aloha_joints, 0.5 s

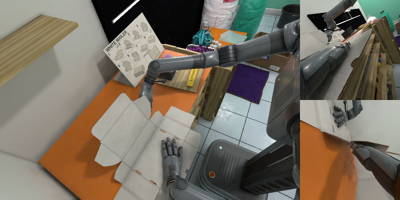R joints 53 7 -31 53 87 -59 -109, 663 119 924, 45 46 -76, -50 84 21, 28, tips 57 103 74, 33 142 97, 6 153 101, -22 145 97. L joints -25 29 8 111 90 -63 -73, 385 271 810, 21 -37 -91, -55 72 -42, 28, tips 58 -103 74, 33 -142 98, 6 -153 101, -22 -145 96. Torso joints 722. Camera 290 452 1641, 38 -44 -81, -86 -48 -14
[-0.436, 0.498, 0.136, 1.941, 1.564, -1.095, -1.266, 0.29, 0.058, -0.103, 0.074, 0.033, -0.142, 0.098, 0.006, -0.153, 0.101, -0.022, -0.145, 0.096, 0.917, 0.122, -0.544, 0.933, 1.511, -1.038, -1.906, 0.29, 0.057, 0.103, 0.074, 0.033, 0.142, 0.097, 0.006, 0.153, 0.101, -0.022, 0.145, 0.097, 0.722]

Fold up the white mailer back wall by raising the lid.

[-0.425, 0.516, 0.100, 1.938, 1.490, -1.078, -1.195, 0.13, 0.058, -0.103, 0.074, 0.032, -0.136, 0.105, 0.006, -0.145, 0.110, -0.021, -0.137, 0.105, 0.869, 0.143, -0.677, 1.180, 1.413, -1.166, -1.712, 0.29, 0.057, 0.103, 0.074, 0.033, 0.144, 0.095, 0.006, 0.153, 0.102, -0.022, 0.146, 0.095, 0.721]
